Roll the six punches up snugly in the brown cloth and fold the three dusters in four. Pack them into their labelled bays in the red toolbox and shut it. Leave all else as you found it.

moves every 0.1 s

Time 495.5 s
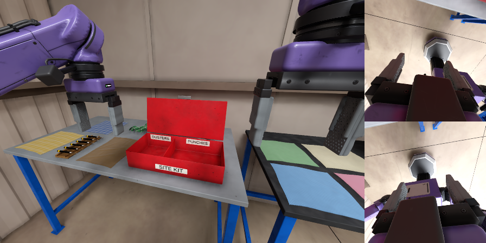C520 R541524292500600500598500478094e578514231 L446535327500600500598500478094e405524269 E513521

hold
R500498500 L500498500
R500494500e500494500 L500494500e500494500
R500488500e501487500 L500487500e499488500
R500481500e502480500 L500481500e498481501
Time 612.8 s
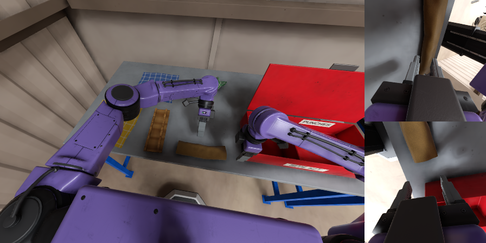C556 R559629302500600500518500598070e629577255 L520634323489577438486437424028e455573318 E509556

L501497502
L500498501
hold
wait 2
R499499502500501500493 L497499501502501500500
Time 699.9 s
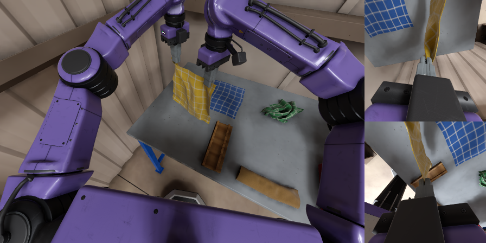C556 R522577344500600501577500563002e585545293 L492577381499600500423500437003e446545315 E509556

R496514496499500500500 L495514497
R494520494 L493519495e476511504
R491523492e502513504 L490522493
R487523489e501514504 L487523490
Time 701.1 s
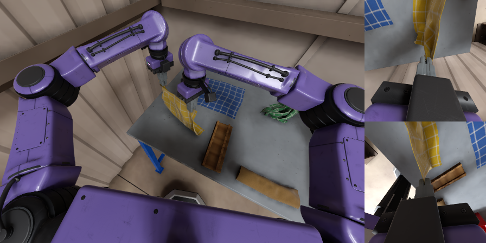C556 R508597332500600500577500563002e582554296 L477597369500600501423500437003e414555313 E509556

R479516483e489508505 L480516483
R479516483e489505504 L479516483
R480516483e489506504 L479516483
R479516483e489507504 L479516483
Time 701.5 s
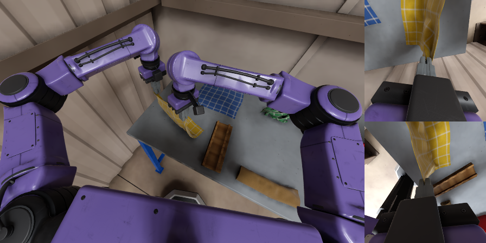C556 R499604325500600500577500563002e578557298 L469604362500600501423500437003e404558309 E509556

R480516483e488507504 L479516483
R480517483e486507504 L479516484
R480516483e486508504 L480517484
R479517483 L480517483
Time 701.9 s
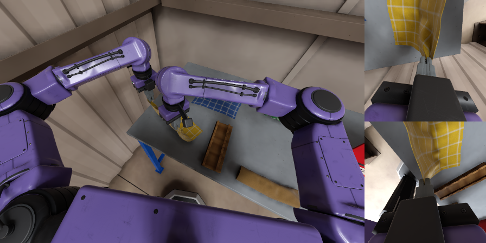C556 R492610318500600500577500563002e573559300 L461610356500600500423500437003e395561304 E509556

R480516483 L480517483
R481517484 L480516484
R482516484 L482516485
R484514487 L484514487
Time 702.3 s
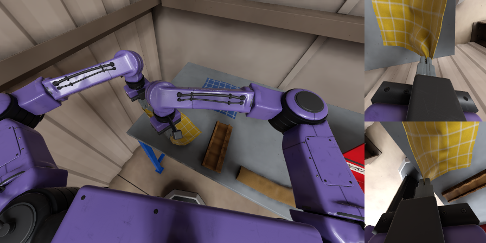C556 R484617312500600500577500563002e568562301 L454617350500600500423500437003e388564298 E509556

R487511489e487508502 L487511489
R491508493 L491508492e491507491
R494505495 L495505495
L497503498
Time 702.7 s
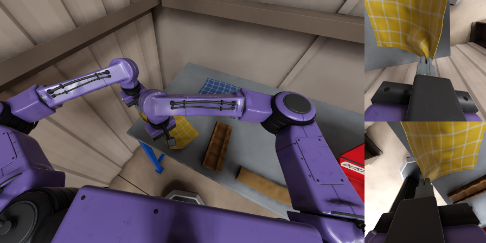C556 R480620309500600500577500563002e564564301 L450620346500600500423500437003e385566294 E509556

hold
hold
hold
R502500501 L502500501
R504501503 L504501502
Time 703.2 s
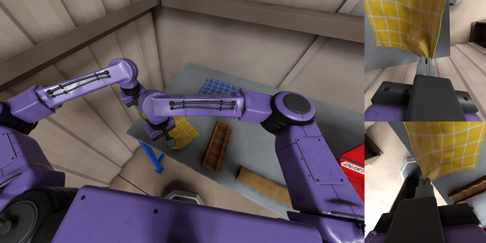C556 R480620309500600500577500563002e564564301 L450620347500600500423500437003e384566294 E509556

R507503505499500501500 L507502505499500501500
R511504508498500503500 L510504508498500502500
R515505511497500504500 L514505512497500504500
R519506514496501505500 L518506514497500505500
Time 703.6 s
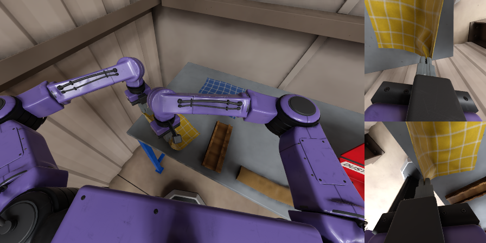C556 R484621312497600498577504563002e569566301 L453621349497600498423496437003e389566299 E509556

R521507516496501505500 L521506516496500505500
R522506517496500505500 L521506516496500505500
R521506517495500506500e523517495 L521505516495500506500
R521506517495500506500e522520494 L520506516495500507500
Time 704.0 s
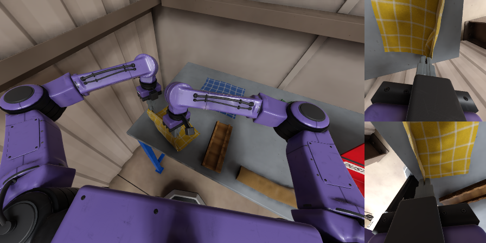C556 R492624319489599491577514562002e578571300 L461624356489599491423486437003e400565308 E509556

R521508517494500507500e522519493 L520507516495500507500
R521509517495500507500e519517493 L520509516495501507500
R520512515494500507500 L519512515495501507500
R518514514494500507500 L518514514495500507500
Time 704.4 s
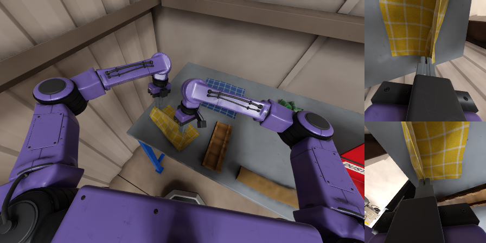C556 R500628325480597484575525561002e585578297 L469628362480597483425474439003e415565315 E509556

R517517513494500507500 L516517513495500507500
R517518514495500507500 L515518513495500507500
R516519513495500507500 L515519512495500507500
R515520512495500507500e507521492 L515521511495500507500
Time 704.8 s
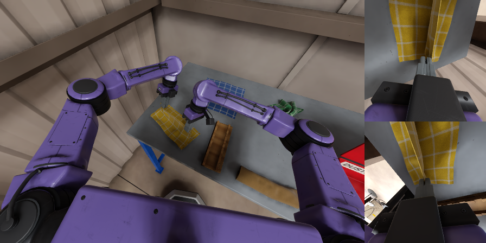C556 R506635330472593477572536559002e589584294 L474635366472593476428463441003e431568319 E509556

R513521510495501507500 L513521510496500507500
R512521509495501506500 L511522509496500506500
R509519507496500505500 L508519507497500505500
R506516505497500503500 L506517505498501503500
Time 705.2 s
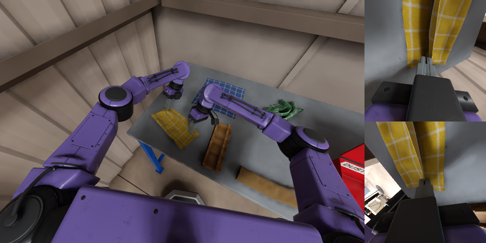C556 R510642333465589471569545556002e591591292 L478642369465589471431455444003e448575319 E509556

R504512503499500502500 L503512503499501502500
R502507502 L502508501
R501503501500500501500
R500501500
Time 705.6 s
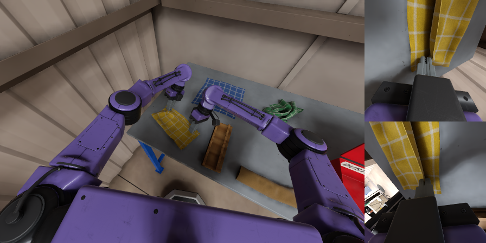C556 R511645334463588471568547556002e591593291 L479645370464589471431454444003e454578318 E509556

hold
hold
R502500501500500499500 L503500503
R504500503501500498500 L506500505501500499500
L506500504
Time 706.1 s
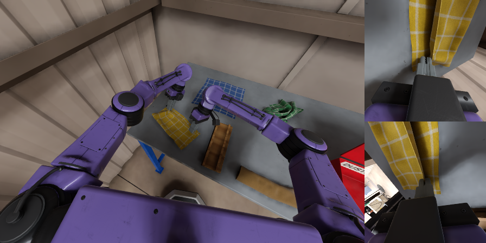C556 R511645334464589471569546556002e591592291 L480645371464589471431454444003e457579317 E509556

hold
hold
L500500500
hold
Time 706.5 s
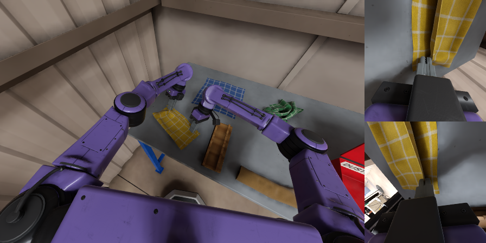C556 R512645334465589471569545556002e591592291 L481645372465589472431455444003e458579316 E509556

hold
L500500500
R500500500500500500512 L500500500500500500512
R501500501501500499500 L501500501501500499500
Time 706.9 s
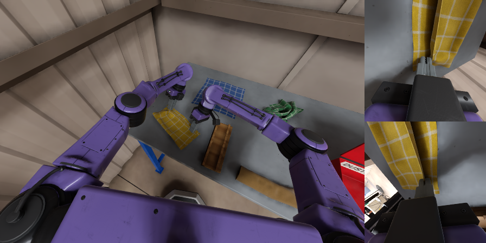C556 R512645334465589471569545556002e591592291 L481645372465589472431455444003e458579316 E509556

R503500502502500497500 L503500502502500497500
R505500504504500495500 L505500504504500495500
R507501506506500492500e500496501 L507501506506500492500
R508502507509500490500e500495502 L508502507508500489500e469495506
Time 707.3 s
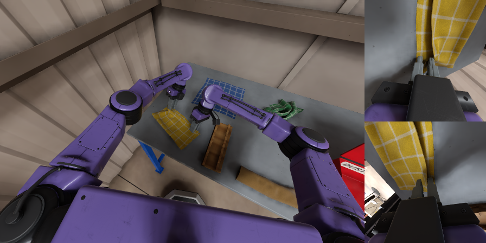C556 R513645336470592475572539558014e591591292 L482645373470592476429461442015e454578318 E509556

R509502508510500488500e499493503 L509502508510500487500e464496506
R511501509511500486500e498490504 L511502509511500486500
R512499509511499486500 L511499509512499486500
R511495508511499486500 L511494509511499486500
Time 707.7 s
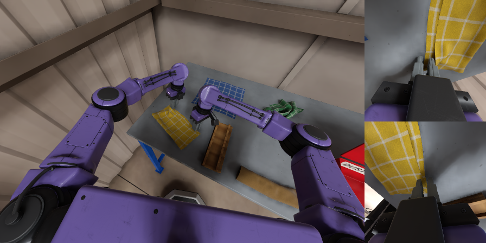C556 R517646339486598488576518562014e591588293 L486646376485598488424481438015e441576319 E509556

R509489506510498488500 L508488506510498488500
R505481504508496491500 L504481502508496491500
R502477502505493494500 L499477498505493494500
R500475501503489496500e498488503 L495475495503490496500
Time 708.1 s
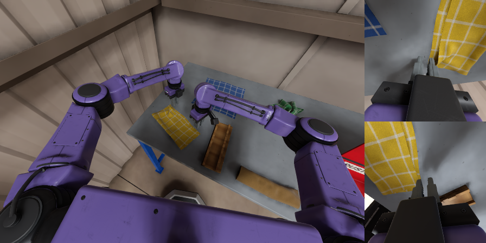C556 R520640341498600499574502567014e590581294 L488640377498600499426498433015e431572319 E509556

R499478501502486498500 L492478493501487497500
R498482502501484499500 L489482490500484498500
R497485504500483499500 L487486487499482499500
R495489504499482499500 L486489485499482500500e478491494
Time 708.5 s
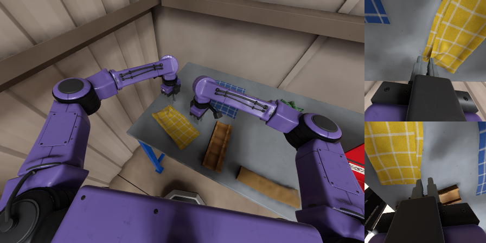C556 R519632342500600500560499580014e589578295 L484632374501600501440501420015e423566317 E509556

R494491505499482500500e492501503 L486491484499482500500e479493494
R494493505500482500500e492504502 L485493484500482500500e478493492
R495495505500482500500 L485495484499482501500e481493493
R495497505500482500500 L485496484499482501500
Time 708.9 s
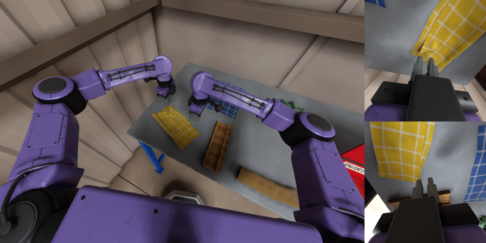C556 R517630343501600500540500592014e586579296 L479630368501600501460501408015e414564315 E509556

R495497505500484501500 L486497485499484501500
R495498505500487501500 L488499487500486500500
R496499504500490501500 L491499490500489500500
R497500502500493500500 L494500494499493500500
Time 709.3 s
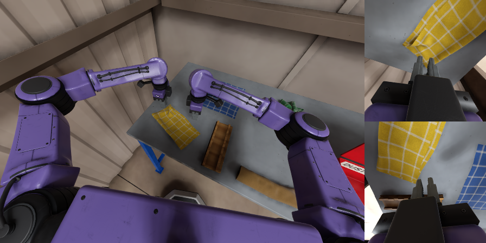C556 R515629345500600499523501597014e584580297 L475629363501600501478501403015e409562312 E509556

R499500501501496500500 L497500497499496501500
R500500501501498500500
L500500499
hold
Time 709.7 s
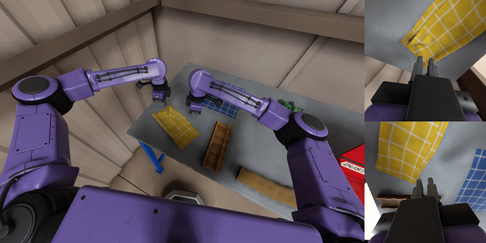C556 R515629346500600500519500598014e583580297 L474629362500600500481500402015e408561312 E509556

hold
R499500500500499500528 L500500499500499500528
R498501501500497500500 L500501497500497500500
R497502502499494501500 L501502493500494499500
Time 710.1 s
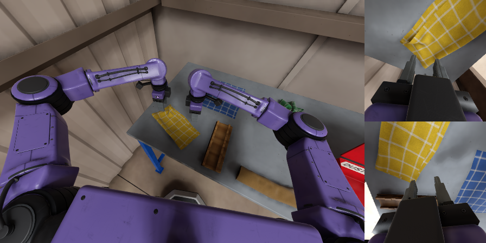C556 R514629346500600500517500599042e583580297 L474629362500600500483500401043e408561312 E509556

R495504503499491501500e493508501 L501504490500491499500
R493505504500488501500e491511501 L502505487500488499500
R491506505500485501500 L502506484500485500500
R490506507500483502500 L502506482500483500500
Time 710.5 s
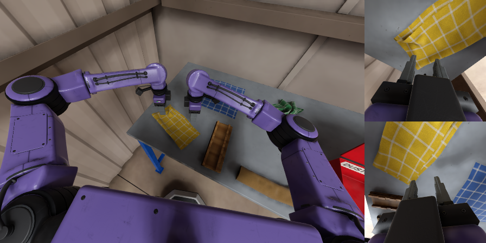C556 R512631348498600499500501600042e580583298 L475631357500600500500500400043e406560311 E509556

R489507507500482502500 L503507482500482499500e493499496
R489507507500482502500 L503507482500482499500e493499496
R489508506500482502500 L503508481500482499500e495499497
R490507507500482502500 L502507481500482499500e495499497
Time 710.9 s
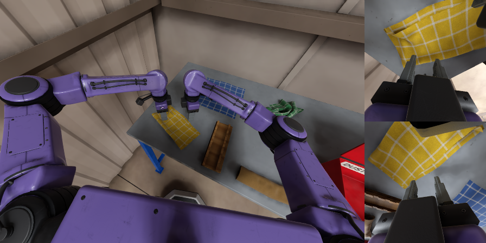C556 R508634350496600498477501597042e575586298 L476634350502600501523500403043e404559309 E509556

R490507507500482502500 L503507481500482499500
R490507507500482502500 L503506481500482499500
R489507506500482502500 L503507481500482499500
R490507506500482502500e485507500 L502507482500482499500
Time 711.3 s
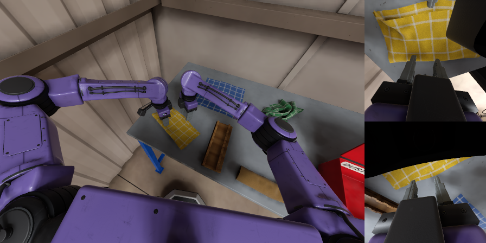C556 R504637353495600496455501589042e570588299 L477637343502600502545500411043e402558308 E509556

R491506506500483502500e485507500 L502507482500483500500
R492506505500485502500 L502505485500485500500
R493505505500488501500 L502504487500488500500
R495503503500492501500 L501503491500492499500
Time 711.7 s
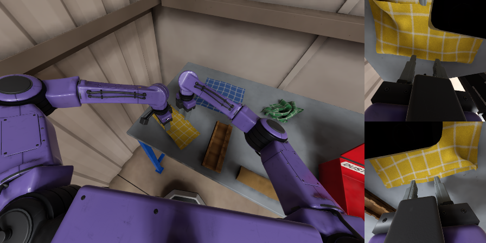C556 R501639355494600494439501580042e564589299 L477638338502600503560501420043e402557308 E509556

R497502502500495501500 L501502494500495499500
L500501497
R500500501501499500500
hold
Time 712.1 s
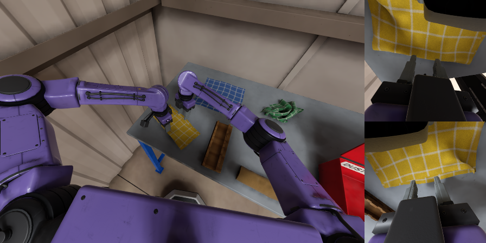C556 R500639355493600494437500577042e563590299 L477639337503600503563500422043e401557307 E509556

R500500500
hold
hold
R500501500 L500501500
R500502500 L500502500
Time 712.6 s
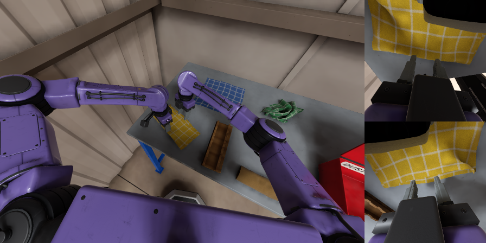C556 R500639355493600495437500578042e563590299 L477639337503600503563500422043e401557307 E509556

R500504500 L500505500
R500506500 L500507500
R501510500 L501510500e501506502
R501512500 L501511500e503508503
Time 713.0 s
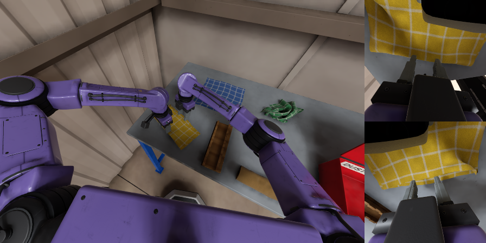C556 R500641355493600495437500578042e563590299 L477641337503600503563500422043e402558308 E509556

R501514500 L501512500e503508503
R501513501 L500512500e502506502
R500511500 L500511500e502506502
R500509500 L500509500e503504502
